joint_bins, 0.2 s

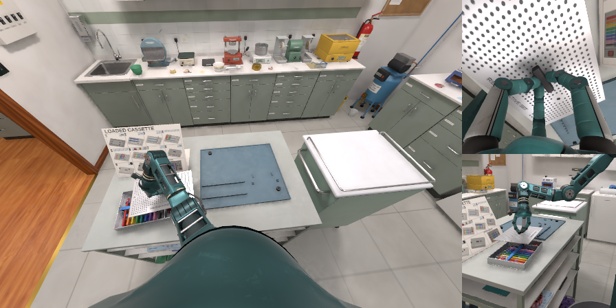R joints -39 37 66 38 -101 92, 435 359 108, 7 -1 -100, 69 -72 6, 6, tips 0 -6 146, 18 10 152, -7 4 147. Torso joints 799. Base. Camera 107 3 828, 63 2 -78, 3 -100 0

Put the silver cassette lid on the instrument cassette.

109 138 106 124 150 139 28 128 128 128 128 128 128 128 128 128 128 128 128 128
